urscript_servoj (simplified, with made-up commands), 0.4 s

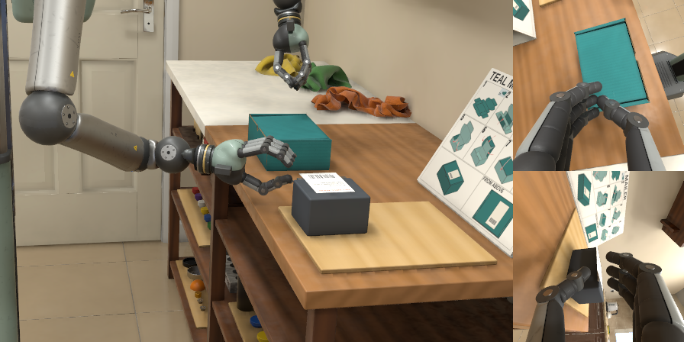R joints -14 31 -44 101 74 -6 26, 475 -353 969, 90 -44 -2, -1 -5 100, 23, tips 0 -21 145, 23 20 147, 0 20 146, -23 20 147. L joints 81 32 -89 70 -65 20 110, 627 93 1046, -3 -53 -85, -93 31 -17, 0, tips 0 6 144, 23 -4 146, 0 -8 147, -23 -4 146. Torso joints 885. Base. Camera -8 -1859 1489, 26 91 -32, 97 -25 5
right: servoj([-0.2522, 0.5455, -0.7631, 1.7632, 1.2838, -0.1029, 0.4609])
right: rq_move(208)
right: set_thumb([0.000, -0.021, 0.145])
right: set_index([0.023, 0.020, 0.147])
right: set_middle([0.000, 0.020, 0.146])
right: set_ring([-0.023, 0.020, 0.147])
left: servoj([1.4109, 0.5499, -1.5513, 1.2274, -1.1265, 0.3475, 1.9123])
left: rq_move(255)
left: set_thumb([0.000, 0.006, 0.144])
left: set_index([0.023, -0.004, 0.146])
left: set_middle([0.000, -0.008, 0.147])
left: set_ring([-0.023, -0.004, 0.146])
set_torso([0.885])
set_base([0.000, 0.000, 0.0000])

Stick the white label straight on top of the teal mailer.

right: servoj([-0.2586, 0.5308, -0.6971, 1.7532, 1.2182, -0.1008, 0.4726])
right: rq_move(207)
right: set_index([0.023, 0.020, 0.146])
right: set_middle([0.000, 0.019, 0.146])
right: set_ring([-0.023, 0.020, 0.146])
left: servoj([1.4110, 0.5494, -1.5515, 1.2265, -1.1265, 0.3480, 1.9121])
left: set_thumb([0.000, 0.004, 0.143])
left: set_index([0.023, -0.005, 0.146])
left: set_middle([0.000, -0.004, 0.146])
set_base([0.000, 0.000, 0.0001])
